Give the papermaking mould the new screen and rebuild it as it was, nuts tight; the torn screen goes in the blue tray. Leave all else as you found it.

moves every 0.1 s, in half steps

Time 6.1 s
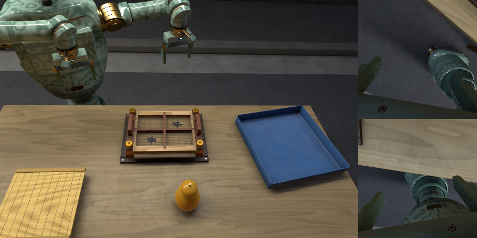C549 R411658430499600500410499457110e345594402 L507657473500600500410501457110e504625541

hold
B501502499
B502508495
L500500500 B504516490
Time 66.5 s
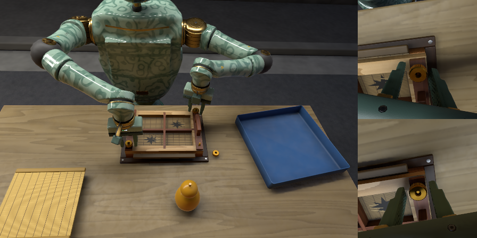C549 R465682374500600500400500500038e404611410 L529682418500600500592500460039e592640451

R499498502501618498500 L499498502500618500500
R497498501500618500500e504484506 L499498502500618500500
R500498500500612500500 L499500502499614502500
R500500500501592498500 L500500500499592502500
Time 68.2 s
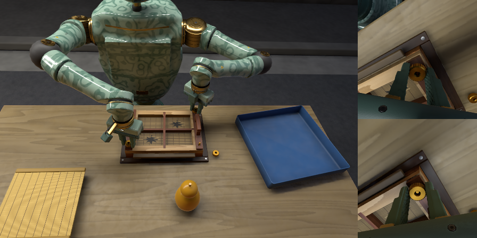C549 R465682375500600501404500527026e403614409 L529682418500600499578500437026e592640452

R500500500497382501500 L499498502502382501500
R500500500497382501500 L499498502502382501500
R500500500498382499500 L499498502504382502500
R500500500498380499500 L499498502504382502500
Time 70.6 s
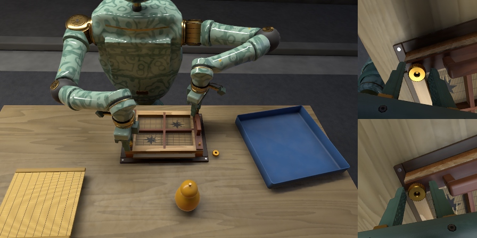C549 R465682375500600500507500600038e405650409 L529682418500600500454501411038e591615453

hold
L501500503500500500500
hold
L500500500
hold
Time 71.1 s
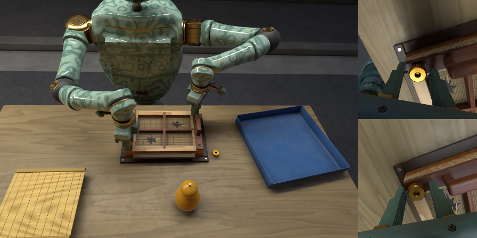C549 R466682375500600500507500600038e405650409 L529682418500600500454501411038e591615453

R500500500500504500500 L499498502500504500500
R500500500500526500500 L499498502500526500500
R499498502500552500500 L500500500500552500500
R497498501500582500500 L500500500500582500500
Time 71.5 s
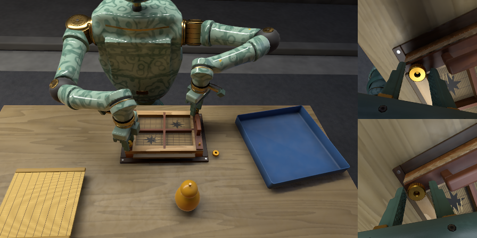C549 R466682375500600500527500596038e405648408 L529682418500600501437501422038e591616453

R498498499501606498500 L499500502499606502500
R500498500501616498500 L499500502499616502500
R501498503500618500500 L499498502498618499500
R500498500500618500500 L499498502498618499500
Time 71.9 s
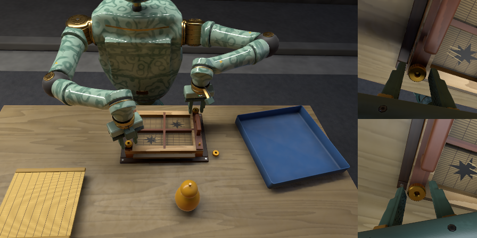C549 R466682375500600500590500544038e402640407 L529682418500600500400500496038e592621453

R498498499501616498500 L499500502500618500500
R499498502501618498500 L500500500500618500500
R501498503500618500500 L500498500500618500500
R500498500500618500500 L499498502500618500500
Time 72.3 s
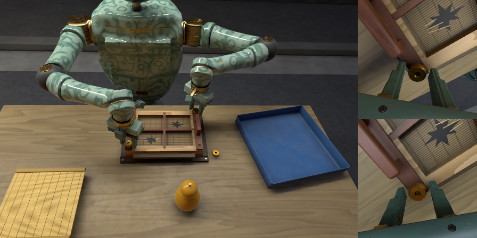C549 R465682375500600500590500457038e400633407 L529682418500600500434500575038e592625452

R500498500501618498500 L499500502499618502500
R499498502501618498500 L499500502497618501500
R499498502500618500500 L500500500498618499500
R499498502502618501500 L500500500498618499500
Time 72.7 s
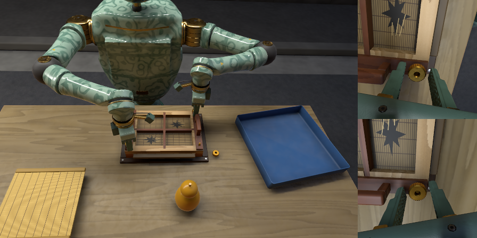C549 R465682375500600500522500402038e400625407 L529682418500600500518500598038e593630452

R500498500503618499500 L499498502500618500500
R500498500501618498500 L499498502500618500500
R499498502500616500500 L499500502499618502500
R501498503500618500500 L499500502497620501500
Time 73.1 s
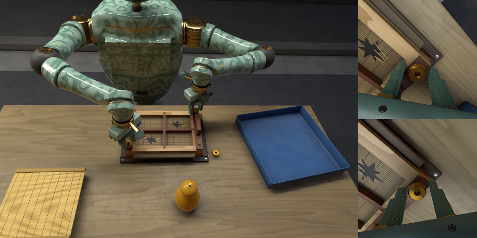C549 R465682374500600500446500416038e401618409 L529682418500600500583500556038e592635452

R501498503501616498500 L499500502498618499500
R499498502501618498500 L499500502500618500500
R500498500501618498500 L498498499500618500500
R500498500500618500500 L500498500499618502500e498516499
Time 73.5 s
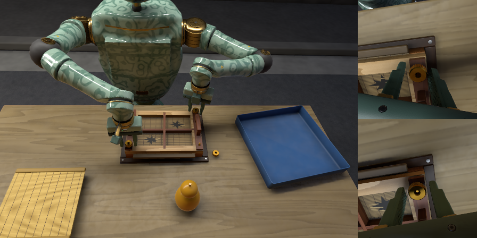C549 R465682374500600500400500501038e404610410 L529682418500600500591500459038e592639451

R499498502502618501500e512478507 L501500503499616502500
R499498502501618498500e504492502 L501500503497618501500
R500500500501612498500 L497500501498614499500
R500498500500592500500 L497500501498594499500
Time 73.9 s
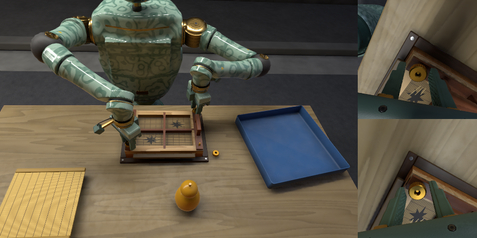C549 R465682374501600500437500577038e406606412 L529682418500600500527500404038e591644451

R499498502500568500474 L499500502500568500474
R499500502500536500500 L502498501500536500500
hold
hold
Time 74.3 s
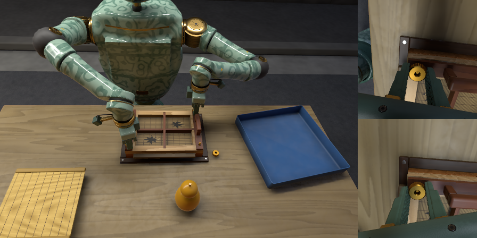C549 R465682375500600500465500593026e408604413 L529682418500600500495500400026e590646451

hold
R500500500500500500500
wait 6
R499500502500478500500 L500498500500478500500
R499500502500450500500 L500498500500450500500
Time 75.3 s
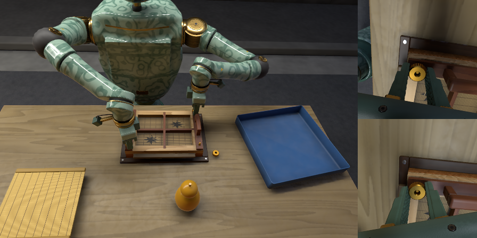C549 R465682374500600500462500593026e407604412 L529682418500600500497500400026e590646451

R499500502500420500500 L499498502500420500500
R500500500500398500500 L499498502502398501500
R500500500500390500500 L499498502502390501500
R500500500500388500500 L499498502502388501500
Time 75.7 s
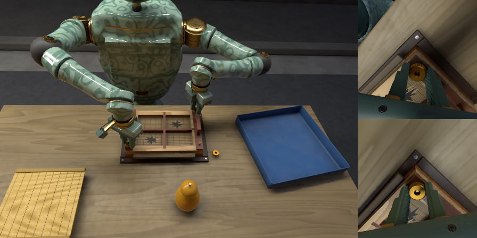C549 R465682375500600500414500552026e404611410 L529682418500600500558500419026e592641451

R499500502498386499500 L499498502502386501500
R499500502498386499500 L499498502502386501500
R500500500497388501500 L499498502502388501500
R500500500497388501500 L499498502502388501500
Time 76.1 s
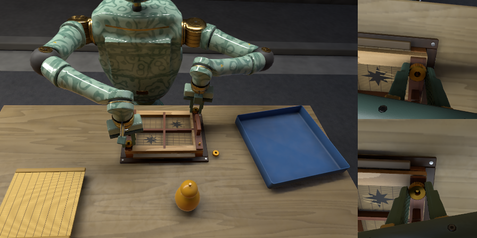C549 R465681375500600501409500459026e401619408 L529682418500600499600500502026e592635452

R500500500498386499500 L499498502502386501500
R500500500498386499500 L499498502502386501500
R500502500498386499500 L499498502501386503500
R500502500498388499500 L500498500501388503500
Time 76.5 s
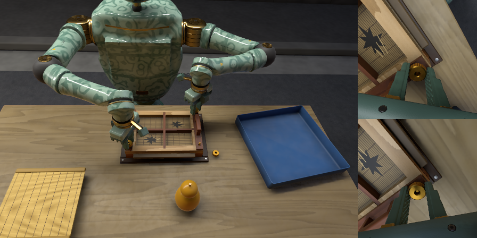C549 R465681375500600501462501407026e400627407 L529682418501600499572500570026e593631452

R500502500498388499500 L500498500502388501500
R499502502498388499500 L500498500503388499500
R499502502498388499500 L500498500500386500500
R500502500500386500500 L500498500500386500500
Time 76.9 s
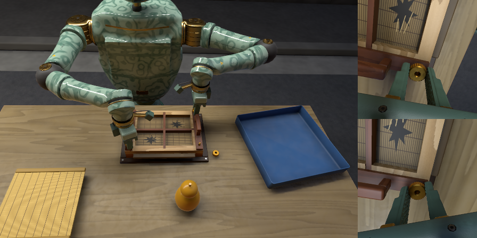C549 R465681375500600500554500416026e400634407 L529682418500600500483500599026e593627453

R500502500499386502500 L500498500500388500500
R499502502499386502500 L498500499500388500500
R499502502500388500500 L498500499500388500500
R499502502500388500500 L500498500502388501500
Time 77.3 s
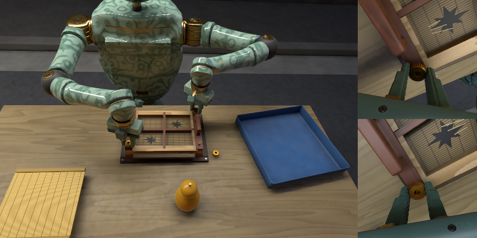C549 R465681374500600500599500487026e402640407 L529682418500600499415501552026e592623453

R499502502500388500500 L500498500502386501500
R499502502500388500500 L500498500500386500500
R499502502500386500500 L500498500501386498500
R499502502500386500500e507524503 L500498500501388498500
